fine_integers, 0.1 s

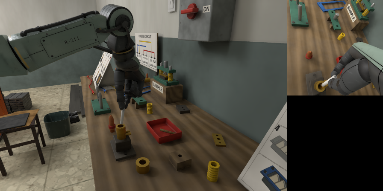R 516 283 167, -16 -24 -96, 44 85 -29, 0, tips 19 44 148, 22 69 150, 8 54 78, -13 50 69. Camera 562 -252 396, 4 93 -35, 100 -5 -3
51608,28329,16739,-7181,-29244,4169,0,1929,4408,14847,2192,6856,15010,836,5356,7826,-1350,5028,6947

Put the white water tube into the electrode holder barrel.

50840,27303,16916,-7346,-29940,2083,0,1967,5040,14708,2240,6287,14839,835,5349,7817,-1347,5023,6943
